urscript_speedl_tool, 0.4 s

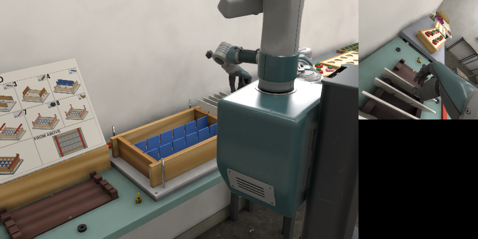R 232 584 1464, -1 100 -1, 77 1 63, 13, tips 15 33 125, 23 60 125, 6 61 125, -10 40 66, -21 39 59. Base. Camera 660, -1 43 90, 100 3 0

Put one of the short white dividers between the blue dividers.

speedl(in_tool([-0.002, 0.002, 0.048, 0.00, 0.00, 0.00]), a=5)
rq_move(219)
set_thumb([0.000, 0.000, 0.000])
set_index([0.000, 0.000, 0.000])
set_middle([0.000, 0.000, 0.000])
set_ring([0.000, 0.000, 0.000])
set_little([0.000, 0.000, 0.000])
set_base([0.000, 0.000, 0.000])
